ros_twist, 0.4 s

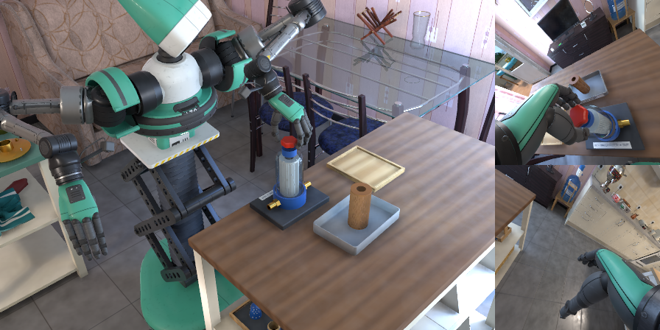R 370 -449 210, 0 1 -100, 97 -25 0, 96, tips 15 -12 123, 21 106 124, 4 106 125, -13 107 122, -28 104 102. L 420 125 232, 0 -2 -100, -95 -31 1, 54, tips 15 -12 124, 21 -81 126, 4 -82 125, -13 -82 122, -28 -83 109. Base. Camera 1259 -702 968, -64 52 -57, 65 76 -5

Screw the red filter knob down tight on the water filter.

right_twist: {linear: {x: 0.000, y: 0.000, z: 0.000}, angular: {x: 0.00, y: 0.00, z: 0.00}}
right_gripper: {position: 0.096}
right_thumb: {thumb_x: 0.000, thumb_y: 0.000, thumb_z: 0.000}
right_index: {index_x: 0.000, index_y: 0.000, index_z: 0.000}
right_middle: {middle_x: 0.000, middle_y: 0.000, middle_z: 0.000}
right_ring: {ring_x: 0.000, ring_y: 0.000, ring_z: 0.000}
right_little: {little_x: 0.000, little_y: 0.000, little_z: 0.000}
left_twist: {linear: {x: 0.008, y: 0.006, z: 0.001}, angular: {x: 0.00, y: 0.00, z: 2.06}}
left_gripper: {position: 0.054}
left_thumb: {thumb_x: 0.000, thumb_y: 0.000, thumb_z: 0.000}
left_index: {index_x: 0.000, index_y: 0.000, index_z: 0.000}
left_middle: {middle_x: 0.000, middle_y: 0.000, middle_z: 0.000}
left_ring: {ring_x: 0.000, ring_y: 0.000, ring_z: 0.000}
left_little: {little_x: 0.000, little_y: 0.000, little_z: 0.000}
cmd_vel: {linear: {x: 0.000, y: 0.000}, angular: {z: 0.000}}
